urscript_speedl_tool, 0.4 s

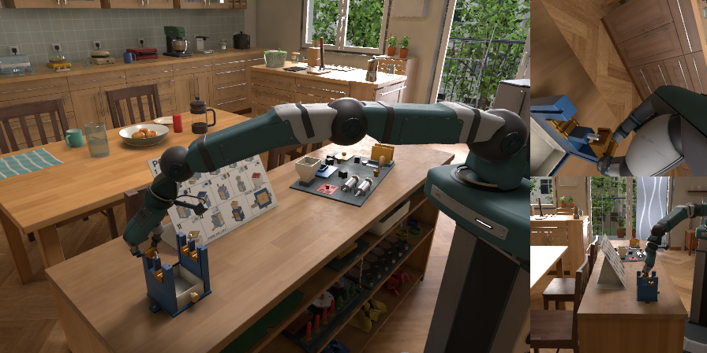R -273 515 719, -12 89 44, -71 24 -66, 9, tips 15 30 124, 16 63 126, 7 44 63. Base. Camera 1474, 0 42 91, 100 -1 0

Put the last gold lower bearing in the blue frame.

speedl(in_tool([0.002, -0.003, 0.009, 0.00, 0.00, 0.00]), a=5)
rq_move(255)
set_thumb([0.000, 0.000, 0.000])
set_index([0.000, 0.000, 0.000])
set_middle([0.000, 0.000, 0.000])
set_base([0.000, 0.000, 0.000])
